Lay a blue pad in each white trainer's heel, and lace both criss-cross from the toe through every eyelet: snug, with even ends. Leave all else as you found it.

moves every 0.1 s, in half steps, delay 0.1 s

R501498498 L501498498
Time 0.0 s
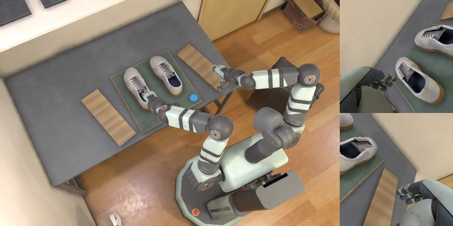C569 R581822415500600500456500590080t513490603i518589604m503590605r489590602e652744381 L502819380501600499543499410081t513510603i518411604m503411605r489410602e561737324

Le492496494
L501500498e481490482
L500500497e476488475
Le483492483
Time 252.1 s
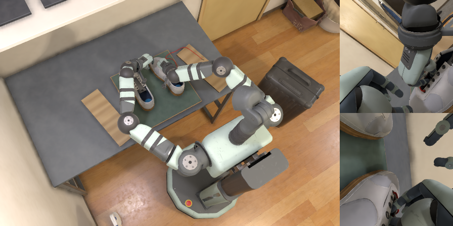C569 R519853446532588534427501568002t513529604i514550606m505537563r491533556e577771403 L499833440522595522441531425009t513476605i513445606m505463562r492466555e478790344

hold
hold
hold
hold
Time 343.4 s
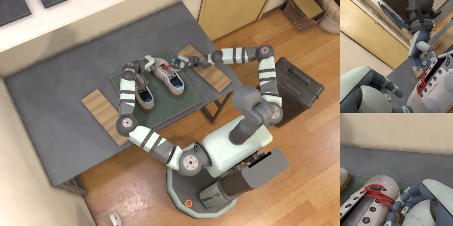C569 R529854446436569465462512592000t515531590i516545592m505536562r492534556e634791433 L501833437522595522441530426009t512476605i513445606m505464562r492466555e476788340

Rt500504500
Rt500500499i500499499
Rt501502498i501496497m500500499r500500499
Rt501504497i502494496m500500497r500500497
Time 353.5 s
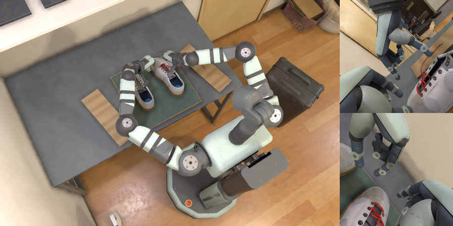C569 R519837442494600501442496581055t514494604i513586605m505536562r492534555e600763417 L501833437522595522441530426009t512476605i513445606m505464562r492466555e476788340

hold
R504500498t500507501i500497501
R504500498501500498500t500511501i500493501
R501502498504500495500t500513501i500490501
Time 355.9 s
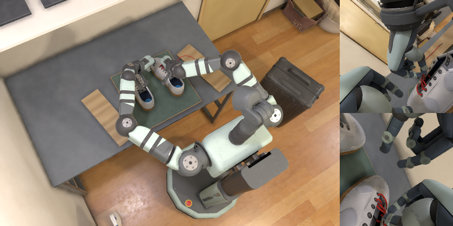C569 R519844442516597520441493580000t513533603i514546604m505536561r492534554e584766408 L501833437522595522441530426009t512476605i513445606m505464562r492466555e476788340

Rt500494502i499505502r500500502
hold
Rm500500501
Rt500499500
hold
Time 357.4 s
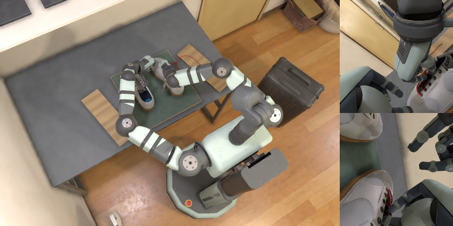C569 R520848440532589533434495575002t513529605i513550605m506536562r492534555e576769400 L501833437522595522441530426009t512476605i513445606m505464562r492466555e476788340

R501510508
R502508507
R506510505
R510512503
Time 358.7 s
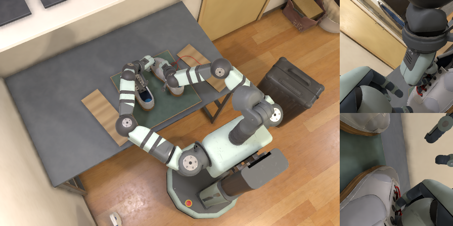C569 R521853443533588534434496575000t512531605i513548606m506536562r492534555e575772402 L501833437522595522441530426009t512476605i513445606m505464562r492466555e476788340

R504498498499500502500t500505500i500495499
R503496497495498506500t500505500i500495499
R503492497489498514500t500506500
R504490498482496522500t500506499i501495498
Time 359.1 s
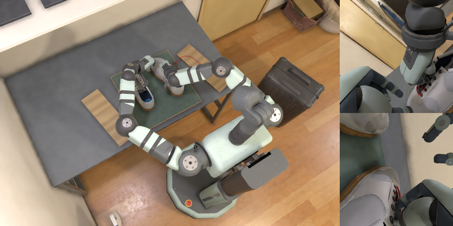C569 R521853443531589533434496575000t512535605i514544606m506536562r492534555e577772403 L501833437522595522441530426009t512476605i513445606m505464562r492466555e476788340

R505488497478494526500t501507498i501493498e558486553
R507486498476494529500t501511497i502490497m500500498r500500498
R507486498475494531500t501509497i501492497m500500497
R506486499475492531500r500500497
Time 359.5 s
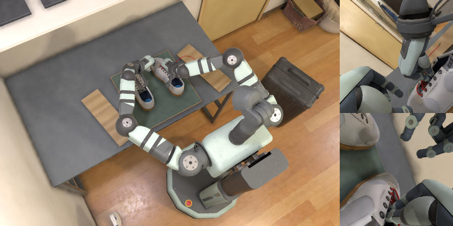C569 R521851442512598518432495573000t512536606i514543606m505537561r492534555e588768412 L501833437522595522441530426009t512476605i513445606m505464562r492466555e476787340

R506488499476490529500m500500497
R504488498479486529500i501493498m500500497r500500498
R504490498480484530500t501508498r500501498
R504490498479486532500m500500499
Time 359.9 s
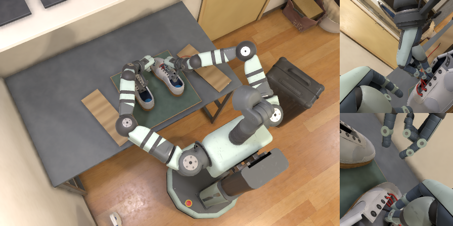C569 R521849441490599502427491568000t512537605i514544606m505537557r492534552e603768421 L501833437522595522441530426009t512476605i513445606m505464562r492466555e476788340

R503490497480488533500
R500490497482490534500
R498490496483494536500
R498490493486498535500
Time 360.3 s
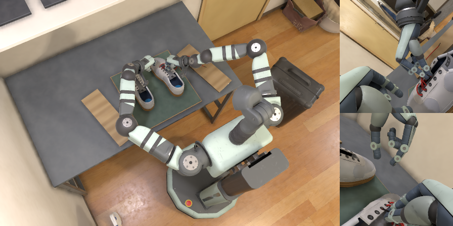C569 R520846441467594487425482564000t512536606i514544606m505537557r492535551e617773428 L501833437522595522441530426009t512476605i513445606m505464562r492466555e476787340

R498490493489500529500e538544516
R498492496491500521500
R500496497494498513500
R500498497
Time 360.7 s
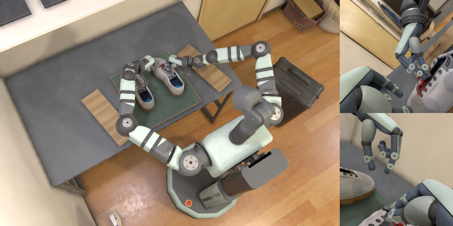C569 R519844440450584480429474566000t512536606i514544606m505537557r492535551e625781431 L501833437522595522441530426009t512476605i513445606m505464562r492466555e476788340

Ri501492497
Rt501509497
hold
hold
hold
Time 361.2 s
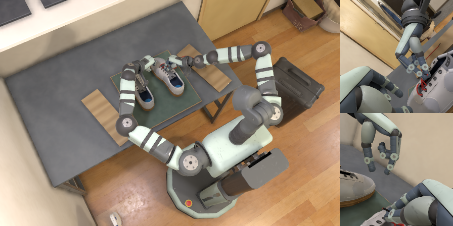C569 R519844440449584480429473565000t512537605i514544606m505537557r492535551e626782432 L501833437522595522441530426009t512476605i513445606m505464562r492466555e476788340

hold
Rm500500499r500500499
hold
Ri502491497
Rt502510497
R500498497500502500500
R501494498497504503500m500500499
R501490498494506508500t501510497
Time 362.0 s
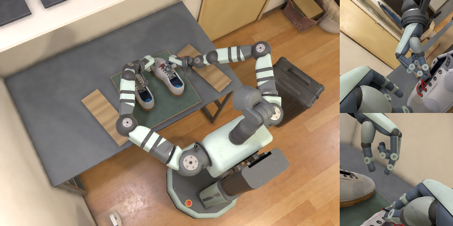C569 R519844439449584480430473566000t512536605i515543606m506537556r492535550e626782432 L501833437522595522441530426009t512476605i513445606m505464562r492466555e476788340

R503482500486512514500i501490497r500501499
R503476500479516519500
R503470503477518522500t501511497
R503470500475520524500
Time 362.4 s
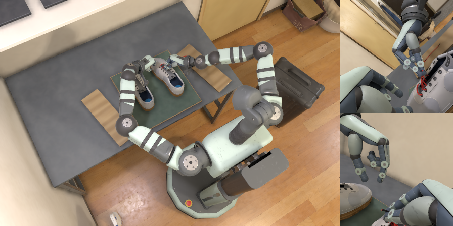C569 R518840440438575476439474575000t512536606i516542605m506537555r492536549e629784432 L501833437522595522441530426009t512476605i513445606m505464562r492466555e476788340

R502466501475520524500t501513496i500490496m500500499
R503464500475520524500r500500499
R503452500475520524500
R504442501477520522500
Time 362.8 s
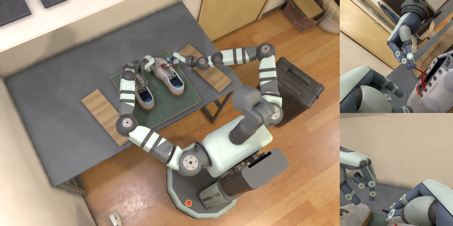C569 R518833440423559474455479587000t511535606i514542605m505537555r492536548e633787432 L501833437522595522441530426009t512476605i513445606m505464562r492466555e476788340

R506418505479518519500
R511400506482514516500e521472494
R512386505484514516500
R512386505486512514500
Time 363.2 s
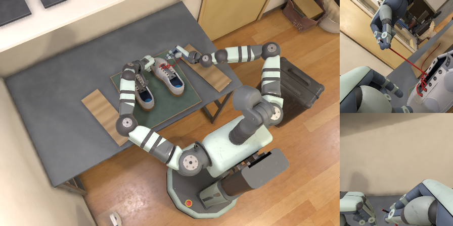C569 R519818441414546476467486593000t511535606i514542605m505537555r492536548e637783432 L501833437522595522441530426009t512476605i513445606m505464562r492466555e476788340

R512386505486512514500
R512388507484512513500
R511388506484512513500
R509392505487512513500
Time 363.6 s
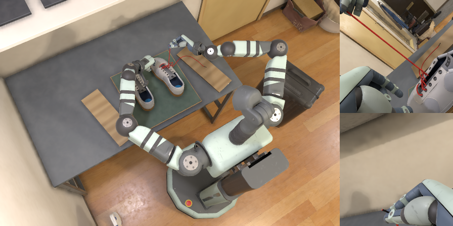C569 R521794443408534479476494597000t511535606i514542605m505537555r492536548e641774429 L501833437522595522441530426009t512476605i513445606m505464562r492466555e476788340

R507412501490508510500e499472489
R506434499495506506500
R503452500
R503466500
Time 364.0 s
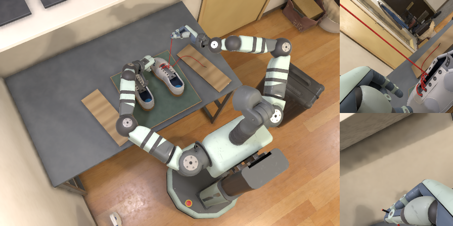C569 R522774444405526483483500598000t511535606i514542605m505537555r492536548e642767426 L501833437522595522441530426009t512476605i513445606m505464562r492466555e476788340

R501482498
hold
R501498498500500500500
R503498497
hold
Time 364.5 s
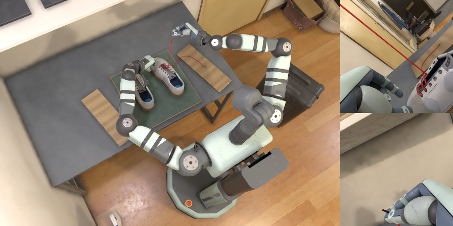C569 R522772444405526483483500599000t511535606i514542605m505537555r492536548e641765425 L501833437522595521441530426009t512476605i513445606m505464562r492466555e476788340

R503496497
R501492498
R501490498
R500490497
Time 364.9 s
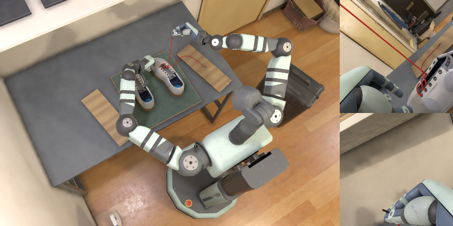C569 R523771444405526483483500599000t511535606i514542605m505537555r492536548e641764425 L501833437522595522441530426009t512476605i513445606m505464562r492466555e476788340

R503494500
R511500509
R522506526
R540512552
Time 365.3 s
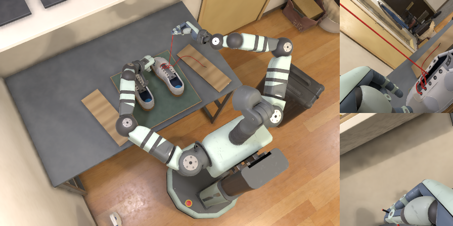C569 R523771446405526483483500599000t511535606i514542605m505537555r492536548e642764425 L501833437522595522441530426009t512476605i513445606m505464562r492466555e476788340

R554516573500498500500
R564524586504494498500
R563534591508490496500
R560542588512484495500
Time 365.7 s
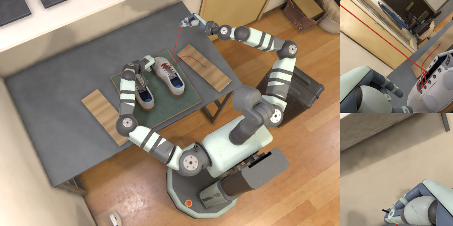C569 R533774459405527482481499598000t511535606i514542605m505537555r492536548e650770425 L501833437522595522441530426009t512476605i513445606m505464562r492466555e476788340

R552552579516480493500 L501500498
R538570555522476489500
R521586528525472489500
R504598498525472489500e491544514
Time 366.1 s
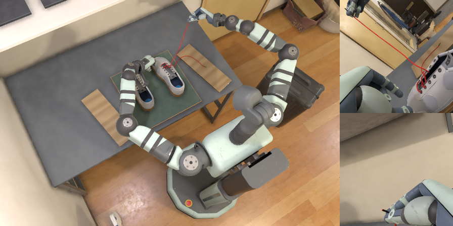C569 R544788475411536472465487593000t511535606i514542605m505537555r492536548e656778426 L501833437521595521441530425009t512476605i513445606m505464562r492466555e476788340

R492602478523474491500
R487606469522474489500
R490600468522472489500
R495592472525470489500
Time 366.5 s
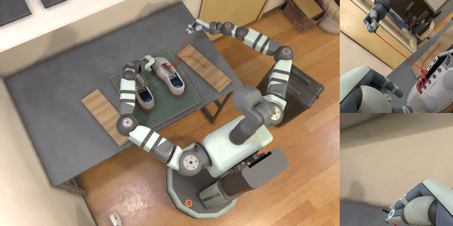C569 R543809472421548462447477581000t511535606i514542605m505537555r492536548e654786429 L501833437521595521441530426009t512476605i513445606m505464562r492466555e476788340

R499576479525470489500
R509558486525472489500
R513546490525472489500
R518536494525472489500
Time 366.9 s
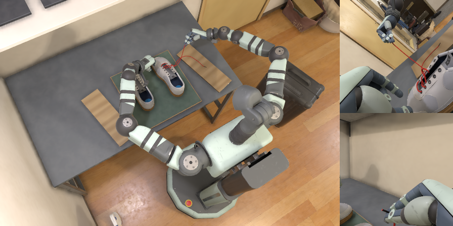C569 R544825468434561456429469563000t511535606i514542605m505537555r492536548e650790430 L501833437522595521441530425009t512476605i513445606m505464562r492466555e476788340

R519532495526470488500
R522530495526470488500
R524528494525472489500
R525528492525472489500
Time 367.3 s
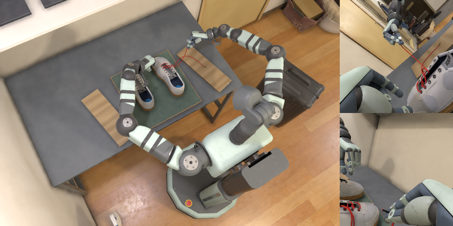C569 R549833467449574456415466541000t511535606i514542605m505537555r492536548e646789431 L501833437521595521441530426009t512476605i513445606m505464562r492466555e476788340

R526530490526470488500
R529530490526470488500
R530532489523472488500
R531532487523472488500
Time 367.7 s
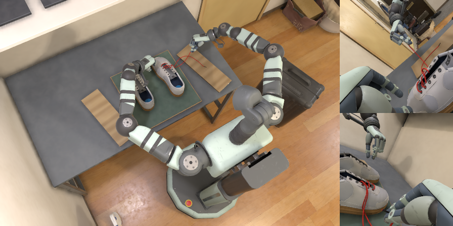C569 R555840466464585461407468516000t511535606i514542605m505537555r492536548e643786431 L501833437521595522441530426009t512476605i513445606m505464562r492466555e476788340

R531534484525470489500
R531534481525470489500
R531538479526472488500
R529540477526472488500
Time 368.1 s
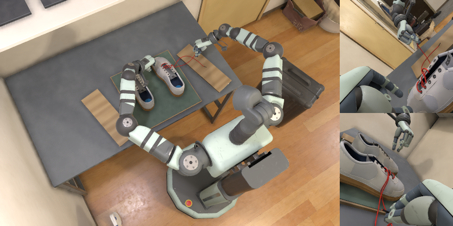C569 R562848463478593471404475491000t511535606i514542605m505537555r492536548e640783431 L501833437521595521441530426009t512476605i513445606m505464562r492466555e476788340

R526544475526470488500
R524546474525470489500
R523548469525472489500e480488499
R522550467523472488500e480490499
